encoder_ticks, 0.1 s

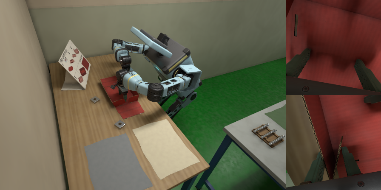R joints 134 29 -89 117 99 -91 -3, 424 -81 849, -1 0 -100, 100 2 -1, 35. L joints 133 21 -96 97 -84 86 -103, 511 54 815, 0 0 -100, 2 -100 0, 91. Torso joints 269. Base. Camera 878 1029 1688, -38 -67 -63, -89 45 6
3567,2378,1032,3383,3173,1013,2014,35,3556,2287,957,3151,1095,3026,871,91,269,0,0,2048

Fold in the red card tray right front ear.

3565,2398,1032,3381,3164,1011,1993,53,3546,2285,949,3148,1088,3018,870,92,268,0,0,2048
